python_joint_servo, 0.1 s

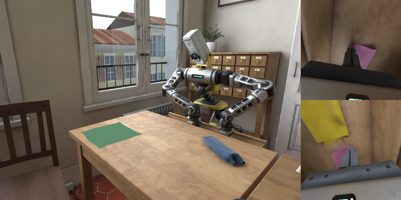R joints 69 -12 -107 73 79 -73 -1, 316 131 623, -10 0 -100, -100 0 10, 2. L joints 73 76 -111 109 75 -61 -52, 312 368 623, -9 0 -100, 100 0 -9, 2. Torso joints 274. Base. Camera 1414 860 1210, -65 -72 -24, -74 67 -1
right.servo_j([1.207, -0.203, -1.859, 1.273, 1.380, -1.276, -0.025])
right.gripper.move(0.002)
left.servo_j([1.273, 1.318, -1.933, 1.902, 1.315, -1.062, -0.913])
left.gripper.move(0.002)
torso.move(0.274)
base.move(0.000, 0.000, 0.000)

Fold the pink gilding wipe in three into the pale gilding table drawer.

right.servo_j([1.195, -0.206, -1.855, 1.253, 1.396, -1.281, -0.045])
right.gripper.move(0.004)
left.servo_j([1.269, 1.305, -1.934, 1.886, 1.333, -1.076, -0.921])
left.gripper.move(0.000)
